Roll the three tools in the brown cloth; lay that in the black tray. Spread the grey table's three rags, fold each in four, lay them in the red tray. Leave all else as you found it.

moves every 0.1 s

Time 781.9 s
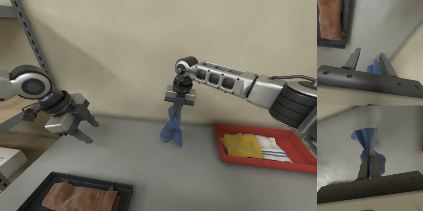C532 R517587368489599512598513485005e571536308 L446578331525593528503471596050e385517263 E494532

R505514513501500506500
R510516510501500506500
R512516508502500507500
R513516505502499507500
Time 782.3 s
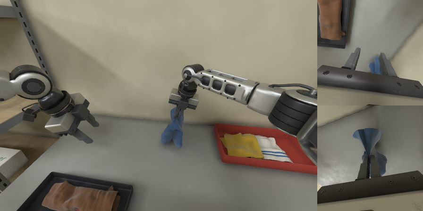C532 R520593373480597514597522486005e574541307 L446578331525593528503471596050e385517263 E494532

R514515502501499506500
R514515500501500506500
R515514498501500506500
R518513497501500505500
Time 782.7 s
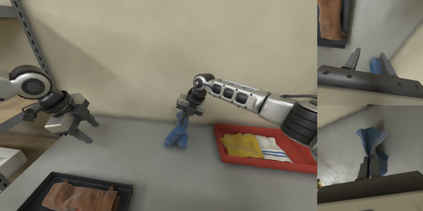C532 R526599373471595515594531487005e581546304 L446578331525593528503471596050e385517263 E494532

R520513497501500505500
R521512497500500505500
R522512496500499505500
R522510496501499504500
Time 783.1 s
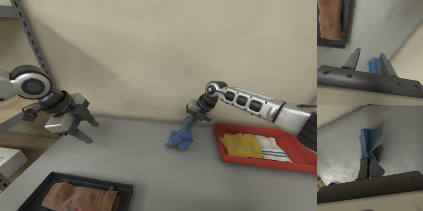C532 R535605372464592515592537488005e589550300 L446578331525593528503471596050e385517263 E494532

R523509496501500504500
R524508496500500504500
R525507496500500503500
R526506496500500503500
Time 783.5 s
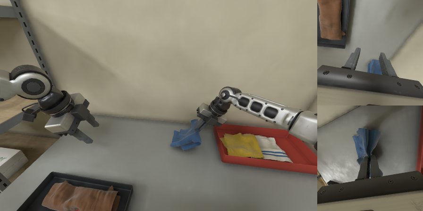C532 R545608370460590516590542488005e596552295 L446578331525593528503471596050e385517263 E494532

R527505496501500503500
R527506495
R525505495500500502500
R521504497500500502500
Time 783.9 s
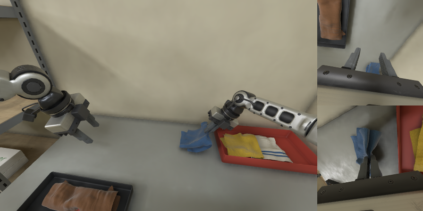C532 R556610368456588517588546488005e602553291 L446578331525593528503471596050e385517263 E494532

R517503498
R510502498500500501500
hold
hold
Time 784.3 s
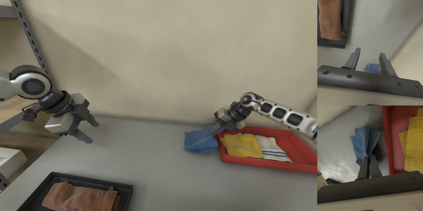C532 R561611367455588517587547489005e604554289 L446578331525593528503471596050e385517263 E494532

hold
R505496499500500499500
R511493498
R517490498501500498500
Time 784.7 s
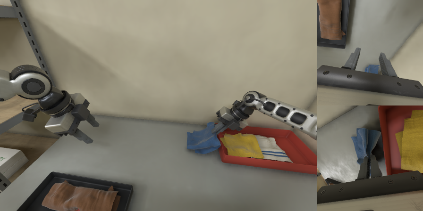C532 R564609367456588517588546489005e605553288 L446578331525593528503471596050e385517263 E494532

R519490497501500497500
R521491497500500497500
R521492497500500497500
R522494497500501497500
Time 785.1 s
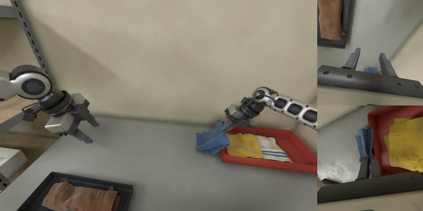C532 R573606366460590518590542489005e608550286 L446578331525593528503471596050e385517263 E494532

R523497496500501497500
R525498496501500497500
R526498496501500496500
R527499495500501495500
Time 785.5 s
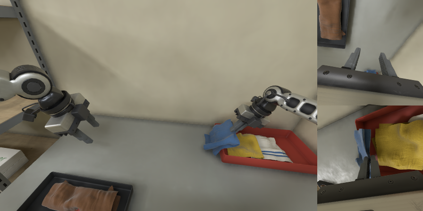C532 R584605364465592519592537488005e611549283 L446578331525593528503471596050e385517263 E494532

R527499495500501495500
R527499496501500495500
R527499496501500495500
R529500496501501495500
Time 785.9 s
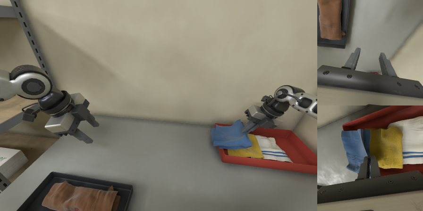C532 R595604362472594520595530488005e614547280 L446578331525593528503471596050e385517263 E494532

R529501495501501495500
R529502495501501495500
R530503495501501495500
R530503495501501495500
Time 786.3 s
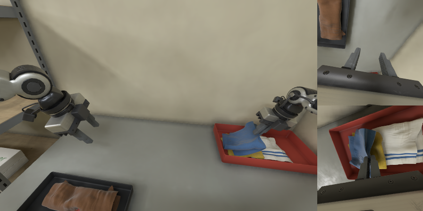C532 R608605360479595522596524487005e616546277 L446578331525593528503471596050e385517263 E494532

R530503495501500495500
R528504496501500495500
R527505496500501495500
R526505496500501495500
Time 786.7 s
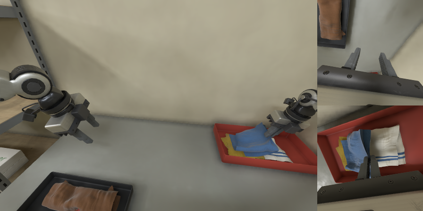C532 R620607358486596523598517487005e617546275 L446578331525593528503471596050e385517263 E494532

R525506496500500496500
R524507496500500496500
R523508496500501496500
R522509497500501495500
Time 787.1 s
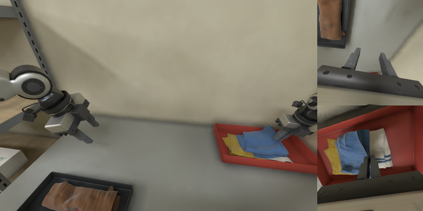C532 R630610357492597523598512486005e618547275 L446578331525593528503471596050e385517263 E494532

R521510497500501496500
R520511497500500497500
R519511497500500497500
R518511497500500497500
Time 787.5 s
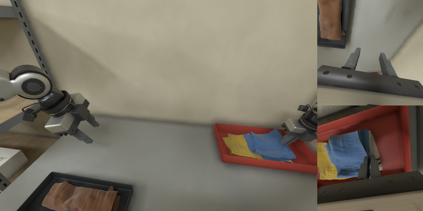C532 R639615356496597523599507486005e616548276 L446578331525593528503471596050e385517263 E494532

R517512497501500497500
R517513497501501498500
R516514498501501498500
R513512499
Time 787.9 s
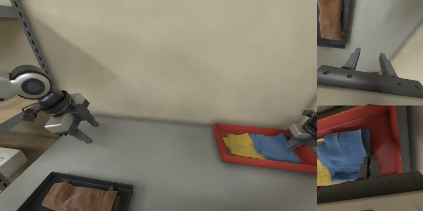C532 R645620355499597524599504485005e614551278 L446578331525593528503471596050e385517263 E494532

R510509499500500498500
R506505499500500499500
hold
hold
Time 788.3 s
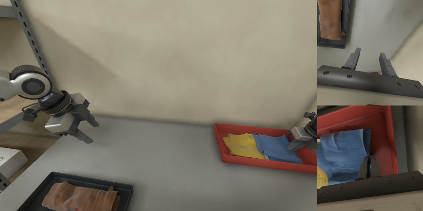C532 R648622354500597524599504485005e613552280 L446578331525593528503471596050e385517263 E494532

hold
R500500500500500500508
hold
R500500500500500500510
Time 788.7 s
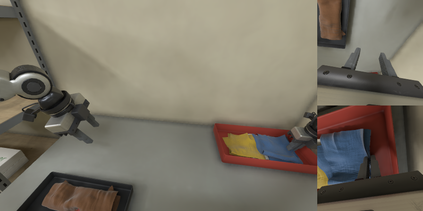C532 R648622354500597524599504485016e613552280 L446578331525593528503471596050e385517263 E494532

R500500500500500500504
R501500500
hold
R500500500500500500505
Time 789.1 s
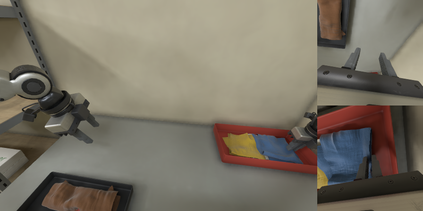C532 R648622354500597524599504485010e612552280 L446578331525593528503471596050e385517263 E494532

hold
R501500499
hold
R500500500500500500503
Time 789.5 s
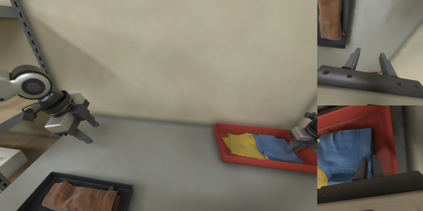C532 R648622354500597524599504485018e613552280 L446578331525593528503471596050e385517263 E494532

R500500500
R501499500
R501497500
R501495500
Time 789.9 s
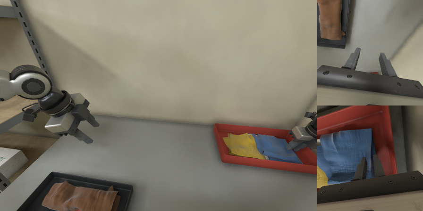C532 R648621354500597524599504485018e613552280 L446578331525593528503471596050e385517263 E494532

R502492500
R502489500500500500503
R501486500
R501485499
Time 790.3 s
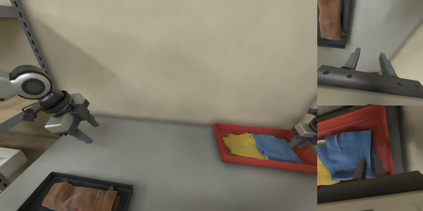C532 R649616354500597524599503485021e614550279 L446578331525593528503471596050e385517263 E494532

R497484499
R493483499
R487481497500499501500
R481478495
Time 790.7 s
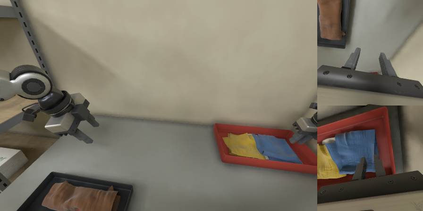C532 R645609353500597524599504486021e618547274 L446578331525593528503471596050e385517263 E494532

R477476495499498501500e511487483
R474476495499498501500e509487484
R473476494499498502500e508488488
R474476494e506491489
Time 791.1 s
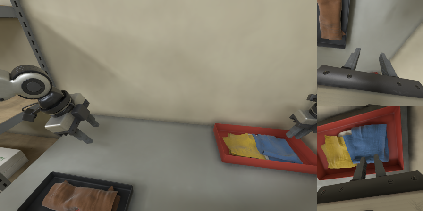C532 R634598350498597523599505488021e622541267 L446578331525593528503471596050e385517263 E494532

R476476495500498502500
R477477495500498502500
R477476495499498502500
R477476495499498502500
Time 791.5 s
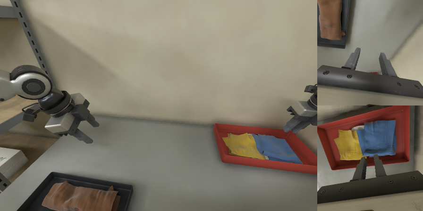C532 R624588348495597523599508491021e624539264 L446578331525593528503471596050e385517263 E494532

R479479496
R483483496499498501500
R490489498
R496496499
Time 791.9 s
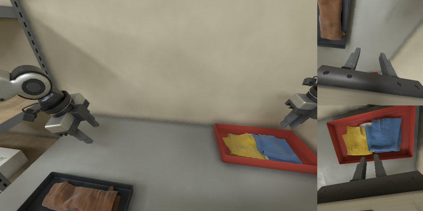C532 R618582347493597522599508493021e624538263 L446578331525593528503471596050e385517263 E494532

R499500500
hold
R499500500500500500509 L500500500500500500506
R492498497 L500499499
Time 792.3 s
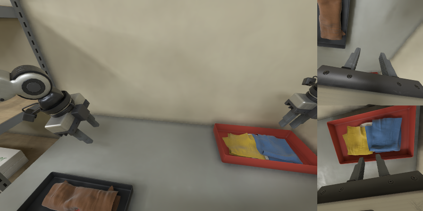C532 R618582347493597522599509493030e624538263 L446578331525593528503471596056e385517263 E494532

R484494492500500499514 L501497498499500500514
R476491488500499499500 L502495496
R470489487500499499514 L502494495499500501509
R466488485500499499500 L502494495
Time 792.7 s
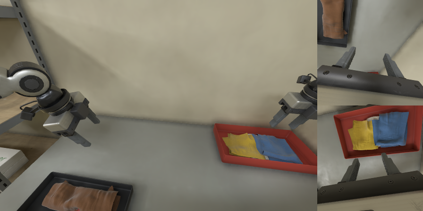C532 R607578342495597522600507494058e625537261 L447576330524593526503472596073e385516263 E494532

R464487484500499498512 L503494495498500501507
R464489484 L503494494
R464491485499499499510 L502493494499500501507
R463492485499498500500 L502493494499500501500
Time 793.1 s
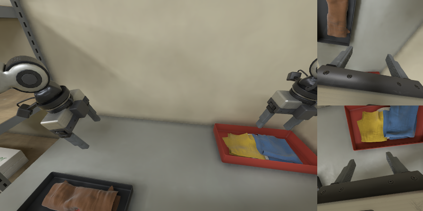C532 R591574335497598522600504495080e626536260 L448573327523594525503474596087e385515263 E494532

R462493485500498500509 L502493494499500501507
R461494485500498500500 L503494493499500501500
R459494485500498500508 L503493493499500501506
R459494485499497500500e493496516 L503493493499500502500e501498500
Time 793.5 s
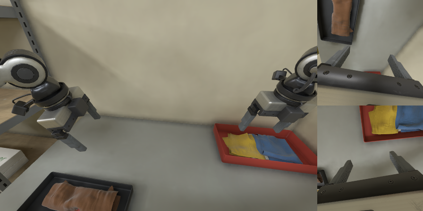C532 R575571328496597522600504498097e624536264 L449571325521595523504475597100e385513262 E494532

R459495485499497500507 L503493493499500502505e502494499
R461495486500498500500 L503494493e502494499
R464496486500498500504 L503495493499500501503e502494499
R469497489500498500500 L502496494
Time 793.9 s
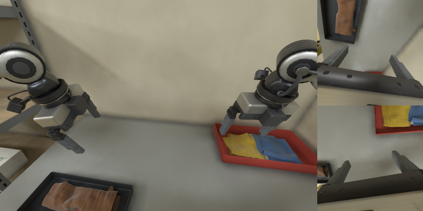C532 R559569322496598522600504502108e620534272 L450568322519596522504477597108e386511262 E494532

R475498491 L502496496
R485498495 L502497498
R494499498 L501499499
hold
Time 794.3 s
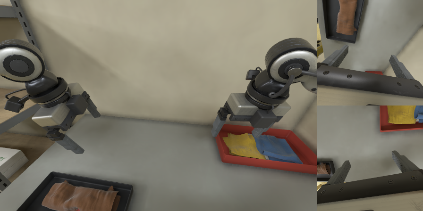C532 R553568320496598522600503502108e617534277 L451567321519596522504477597108e386510261 E494532

hold
hold
hold
hold
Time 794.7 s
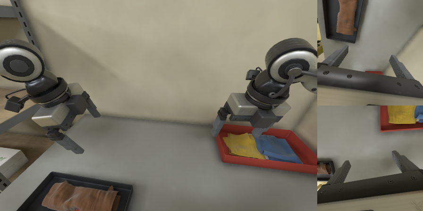C532 R553568320496598521600504502108e617534277 L451567321519596522504477597108e386510261 E494532

hold
hold
hold
hold
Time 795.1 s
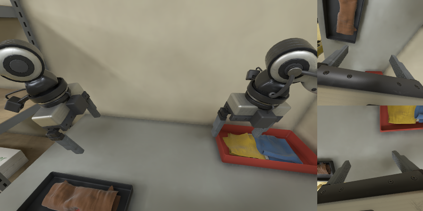C532 R553568320496598521600504502108e617534277 L451567321519596522504477597108e386510261 E494532

done
